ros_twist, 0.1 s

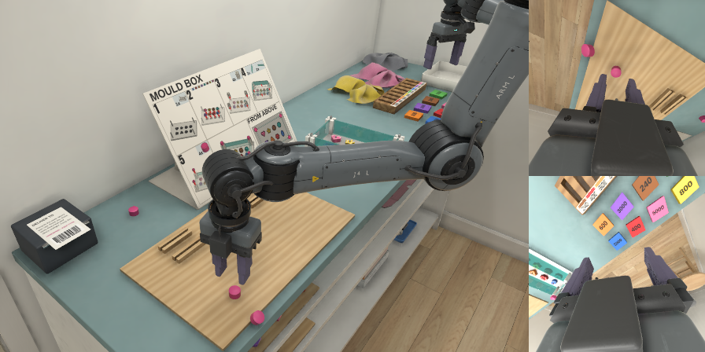R 619 -169 197, 0 0 -100, 0 -100 0, 94. L 134 693 74, 0 0 -100, 72 70 0, 37. Base. Camera -388 844 655, 76 -31 -57, -37 -93 1

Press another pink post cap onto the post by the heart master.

right_twist: {linear: {x: 0.000, y: 0.000, z: 0.000}, angular: {x: 0.00, y: 0.00, z: 0.00}}
right_gripper: {position: 0.094}
left_twist: {linear: {x: 0.002, y: -0.004, z: -0.114}, angular: {x: 0.00, y: 0.00, z: 0.00}}
left_gripper: {position: 0.037}
cmd_vel: {linear: {x: 0.000, y: 0.000}, angular: {z: 0.00}}
